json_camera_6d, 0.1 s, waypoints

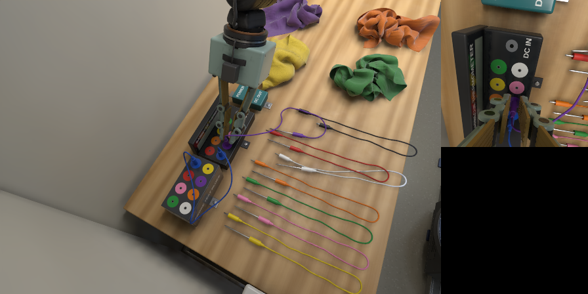R 24 -39 648, -10 75 65, 88 37 -29, 16. Base. Camera 615, -14 -48 -87
{"arm": {"position": [0.024, -0.039, 0.648], "rotation": [0.465, -0.541, 0.701, 0.879, 0.374, -0.294], "gripper": 0.016}, "base": [0.000, 0.000, 0.000]}

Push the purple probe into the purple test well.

{"arm": {"position": [0.028, -0.083, 0.603], "rotation": [0.372, -0.634, 0.678, 0.910, 0.395, -0.130], "gripper": 0.016}, "base": [0.000, 0.000, 0.000]}
